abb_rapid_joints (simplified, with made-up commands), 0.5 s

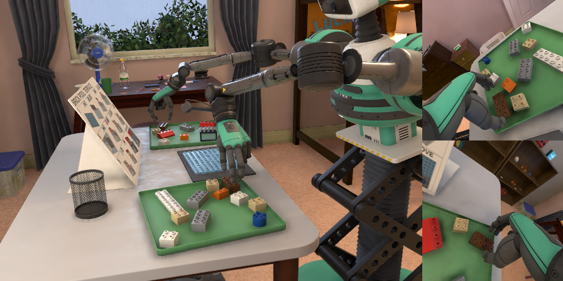R joints 111 76 -112 61 91 -44 11, 576 -642 55, -1 0 -100, 92 -40 -1, 44, tips 15 18 124, 24 76 125, 6 76 125, -10 40 66, -22 39 60. L joints 113 4 -111 77 93 -108 161, 514 36 57, 0 1 -100, 3 -100 -1, 71, tips 15 -4 124, 23 -90 126, 6 -90 125, -10 -40 66, -21 -39 60. Torso joints 172. Base. Camera 830 967 459, -26 -92 -30, -96 29 -4
T_ROB_R: MoveAbsJ [111.4,75.5,-111.7,60.8,91.5,-43.5,10.8], v10, fine, tool0;
T_ROB_R: g_MoveTo 43.5;
T_ROB_R: Set_thumb [15.1,17.6,123.9];
T_ROB_R: Set_index [23.8,76.0,125.1];
T_ROB_R: Set_middle [5.9,76.3,124.8];
T_ROB_R: Set_ring [-9.9,40.0,66.4];
T_ROB_R: Set_little [-21.6,38.7,59.7];
T_ROB_L: MoveAbsJ [112.5,4.1,-111.1,77.4,92.6,-108.2,161.2], v10, fine, tool0;
T_ROB_L: g_MoveTo 71.0;
T_ROB_L: Set_thumb [15.2,-3.6,124.2];
T_ROB_L: Set_index [23.4,-89.6,125.6];
T_ROB_L: Set_middle [5.8,-89.6,125.3];
T_ROB_L: Set_ring [-9.9,-40.1,65.8];
T_ROB_L: Set_little [-21.1,-39.2,59.7];
Set_torso [171.9];
Set_base [0.0,0.0,0.0];

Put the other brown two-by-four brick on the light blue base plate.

T_ROB_R: MoveAbsJ [109.5,74.6,-112.0,60.6,91.1,-41.6,12.8], v30, fine, tool0;
T_ROB_R: g_MoveTo 43.8;
T_ROB_R: Set_thumb [15.2,17.3,123.9];
T_ROB_R: Set_index [23.8,76.2,125.1];
T_ROB_R: Set_middle [5.9,76.5,124.9];
T_ROB_R: Set_ring [-9.9,40.1,66.5];
T_ROB_R: Set_little [-21.3,38.6,59.6];
T_ROB_L: g_MoveTo 70.8;
T_ROB_L: Set_thumb [15.3,-3.6,124.2];
T_ROB_L: Set_index [23.4,-89.8,125.6];
T_ROB_L: Set_middle [5.8,-89.8,125.3];
T_ROB_L: Set_little [-21.6,-39.2,59.9];
